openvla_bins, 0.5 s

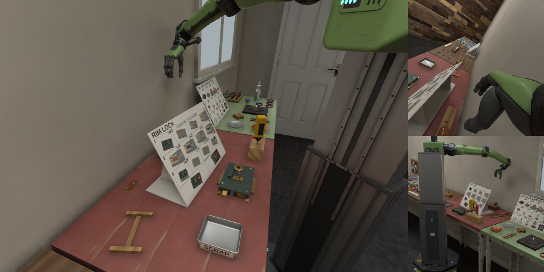R -137 -293 918, -3 94 34, -48 28 -83, 66, tips 15 6 124, 24 87 125, 7 87 126, -10 40 66. Base. Camera 550, 3 -89 -45

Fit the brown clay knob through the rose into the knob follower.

127 155 142 128 128 128 174 128 128 128 128 128 128 128 128 128 128 128 128 128 128 128
